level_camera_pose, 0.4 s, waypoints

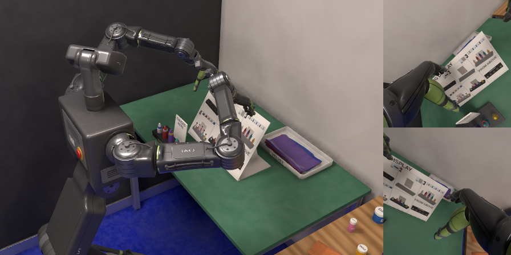R 178 981 1429, -5 99 9, 87 0 49, 96, tips 15 -11 123, 21 104 125, 4 104 125, -12 105 122, -28 103 103. L 75 983 1645, -1 100 2, -92 0 -39, 96, tips 15 10 124, 21 -102 125, 4 -104 125, -13 -105 121, -28 -103 103. Base. Camera 1347, 0 59 81, 100 -1 0
R545745607495599509587500549096t500500500i500500500m500500500r500500500l500500500 L519746661499600502408500461096t500500500i500500500m500500500r500500500l500500500 B500500500

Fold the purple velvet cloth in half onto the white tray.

done
